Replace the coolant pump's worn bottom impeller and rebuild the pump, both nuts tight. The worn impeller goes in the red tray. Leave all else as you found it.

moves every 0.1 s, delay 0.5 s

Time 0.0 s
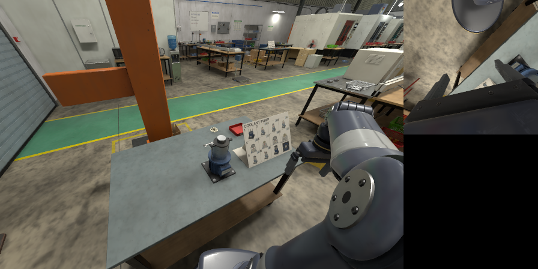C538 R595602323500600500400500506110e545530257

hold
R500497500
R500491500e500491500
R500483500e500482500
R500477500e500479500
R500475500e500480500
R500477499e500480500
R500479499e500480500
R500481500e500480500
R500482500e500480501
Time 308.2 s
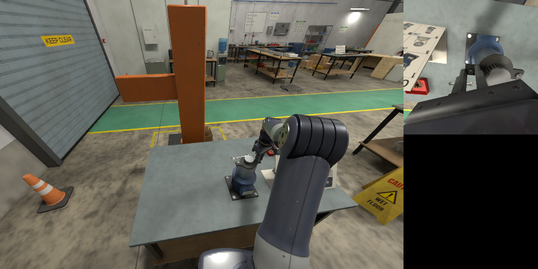C538 R581643375500600500422500437021e558546303

R500499500500443500500
R500500499500443500500
R500500499500447500500
R500499499500467500500
R500499499500489500500
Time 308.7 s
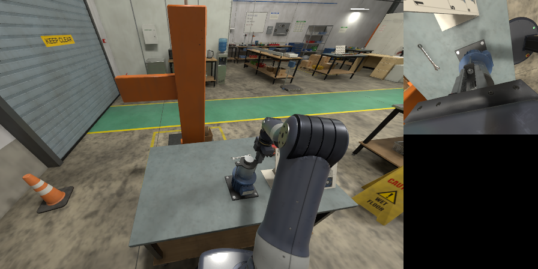C538 R581643375500600500519500402021e558546303

hold
hold
R501500499500500500479
hold
hold
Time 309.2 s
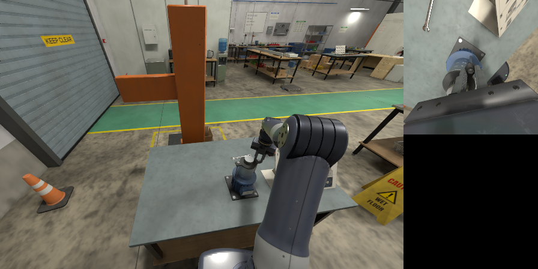C538 R581643375500600500585500448021e558546303

R500499499
R500499499501513500500
R500499499501535500500
R500499499500549500500
R500499499500554501500
R500499499500554501500
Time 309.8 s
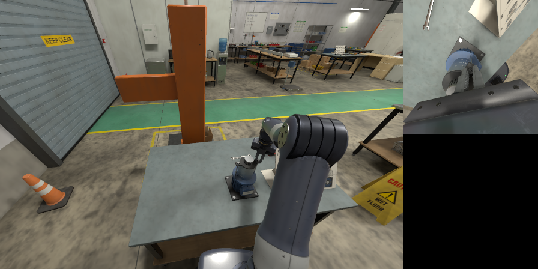C538 R581643375500600500586500449012e558546303

R500499499500555500500
R501499499500555500500
R501499499500555500500
R500499498500555500500
R500499498500556500500
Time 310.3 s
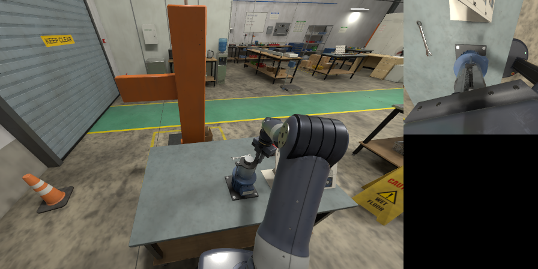C538 R581643375500600500537500407012e558546303

R500499498500554500500
R500499498500555501500
R500499498500555501500
R500499498499555500500
R500499498499554500500
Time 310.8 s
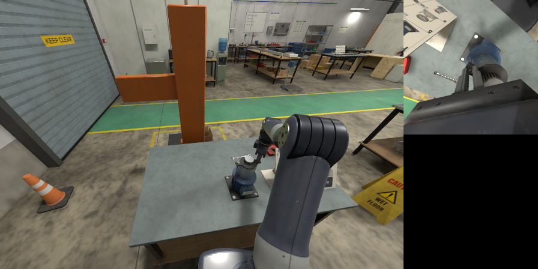C538 R581643375500600500447500415012e558546303

R500499498500555500500
R499499498500555500500
R499499498500555501500
R499499498500554501500
R499499498500554500500
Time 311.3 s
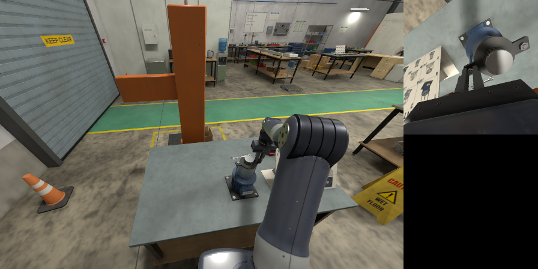C538 R581643375500600500401500513012e558546303

R499499498500555500500
R499499498500555500500
R499499499500555501500
R499499499500555501500
R499499499500555500500
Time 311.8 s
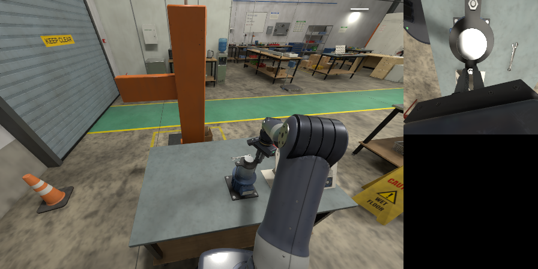C538 R581643375500600500462500593012e558546303

R499499499500554500500
R499499499500554500500
R499499499500555500500
R499499499500543500500
R500499499500521500500
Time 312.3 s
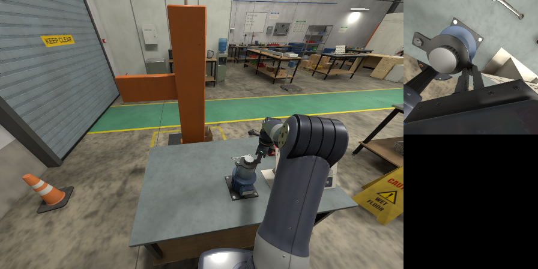C538 R581643375500600500561500579012e558546303

hold
hold
hold
hold
hold
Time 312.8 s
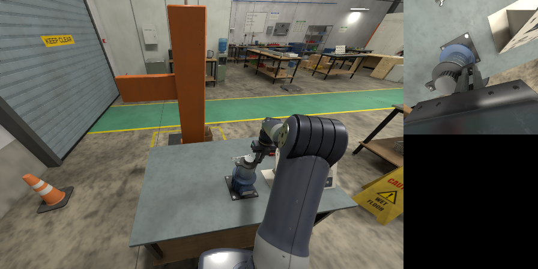C538 R581643375500600500600500495012e558546303

hold
hold
R500499499501501500510
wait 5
R500487499
R500474499
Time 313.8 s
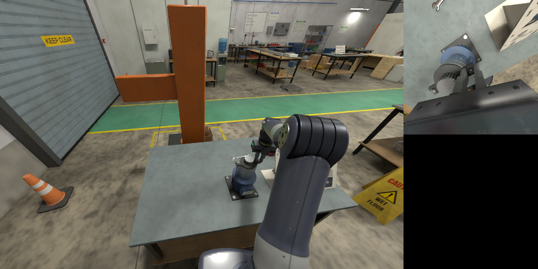C538 R581643375500600500600500490022e558546303

R500467499
R500468499
R501473499
R501480499
R500489499
hold
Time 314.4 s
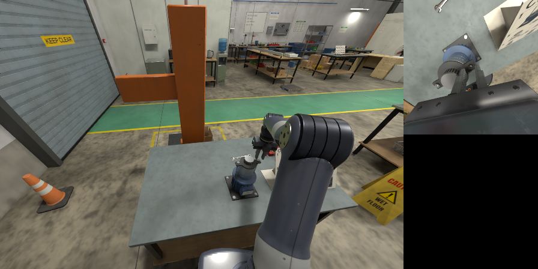C538 R581636375500600501599500490022e558545301

hold
hold
hold
hold
B500494502
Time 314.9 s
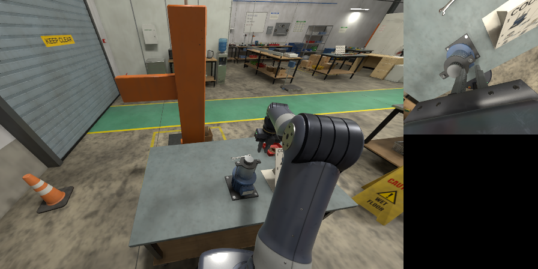C538 R581625375500600500599500490022e557542297

B501484506
B503473511
B504463515
B505453518
B505447520
B506441523
B507437525
B507436525
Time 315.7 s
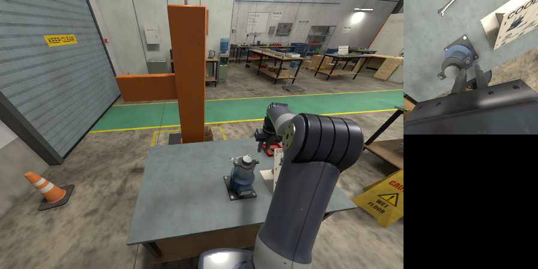C538 R582625375500600500599500490022e557542298

B507435525
B507438524
B506443522
B505450520
B504458517
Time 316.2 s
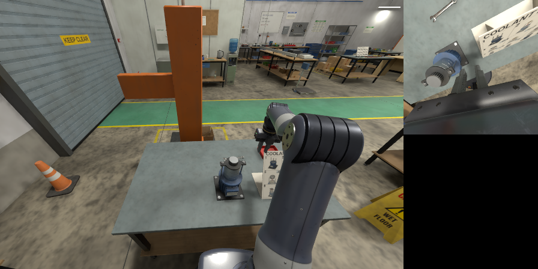C538 R581625375500600500599500490022e557542298

B503466513
B502478508
B501488505
hold
hold
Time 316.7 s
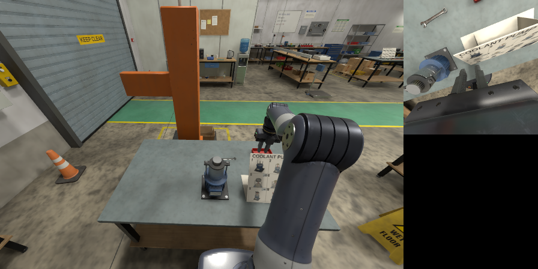C538 R581625375500600500599500490022e556542298

hold
hold
R499500501500499500540
R492501510500493500540
R484504521500485500540
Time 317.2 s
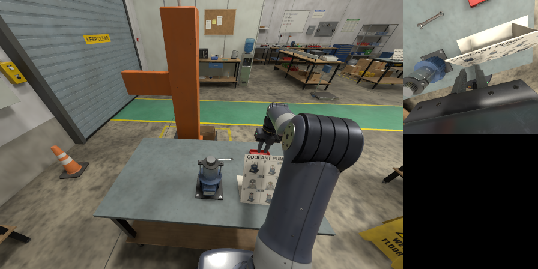C538 R581625375500600500599500490022e556542297

R478513530500477500540
R475521534500472500540
R474528534500470500532
R476532531501470500500
R478536529501470500500
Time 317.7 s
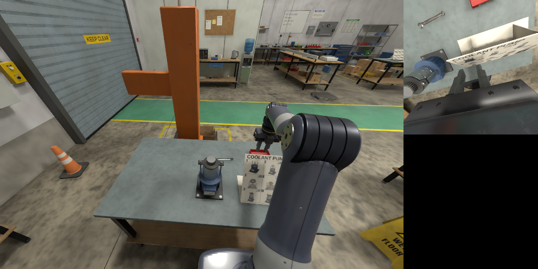C538 R581625376500600500600500492029e556543299

R479538528500471500500
R481539526500473501500
R482541524501473501500
R483542523501473500500
R483541523501473500500
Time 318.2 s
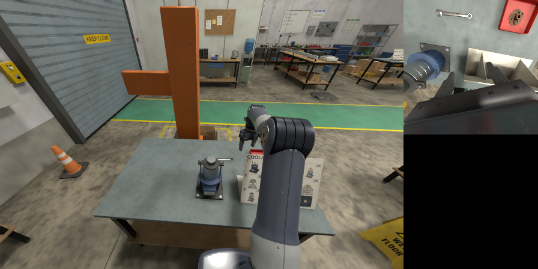C538 R567638394500600500590500544079e553554315

R482543523500472500500
R482542523500473500500
R485537520501477500500
R487532517501480500500
R491524513501484500500
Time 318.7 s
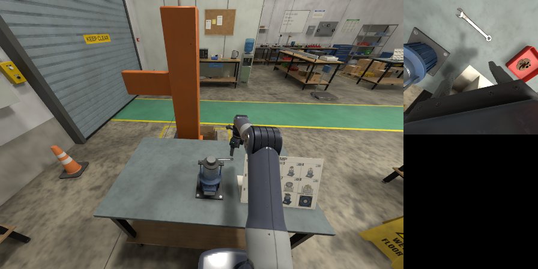C538 R556660409500600500554500584084e549572330

R493517510501488501500
R496508505
R499502501500498500500
hold
hold
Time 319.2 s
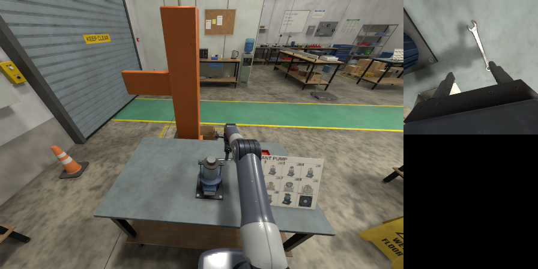C538 R548680420500600500513500599084e545596341

hold
R502512499500501500504
R502525499
R502531499
R502528499
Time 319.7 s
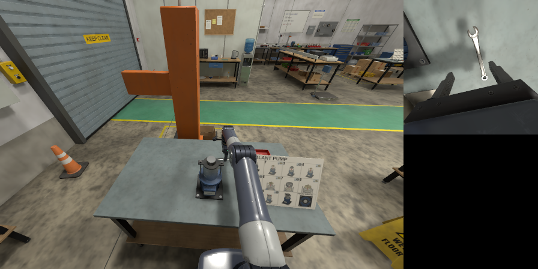C538 R545687424500600500498500600084e544603343

R502522498
R501515499
R500509499
R500505499
hold
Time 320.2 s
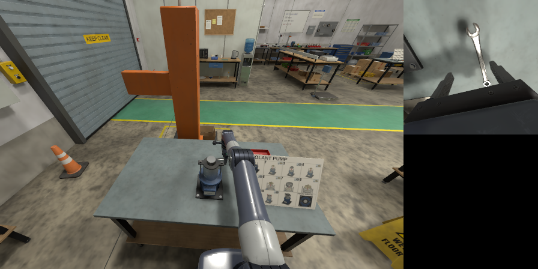C538 R546697424500600500499500600088e544609344

R500500499
hold
hold
hold
R501499499500500500460
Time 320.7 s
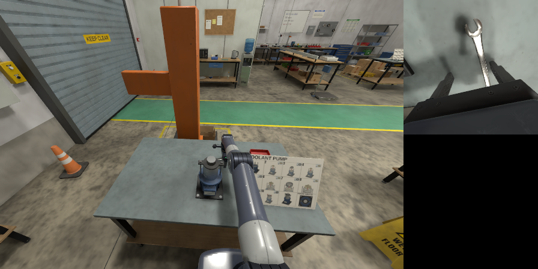C538 R546704424500600500499500600088e544615345

R501499499500500500460
R500499499500500500460
R500499499500500500460
R500499499500500500460
R501499499500500500460
R501499499501500500460
R500499499501500500460
R500499499
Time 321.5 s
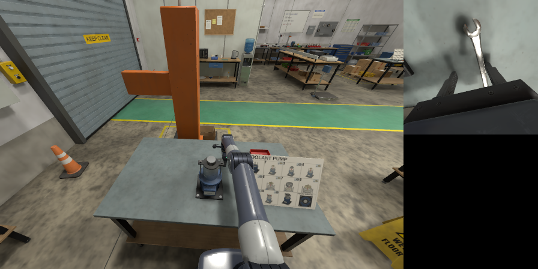C538 R546704424500600500499500600063e544615345

hold
hold
hold
hold
hold
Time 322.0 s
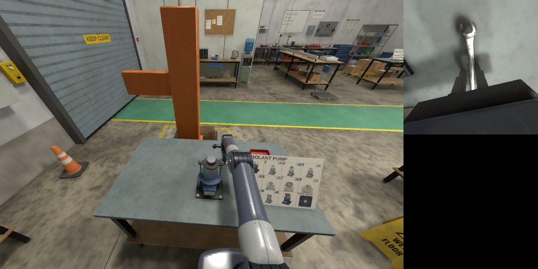C538 R546704424500600500499500600022e544615345

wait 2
R500493499
R500485499
R500473499
R498464497500497500500
R493454493499490500500
R487447488499482500500
R483445485500477500500
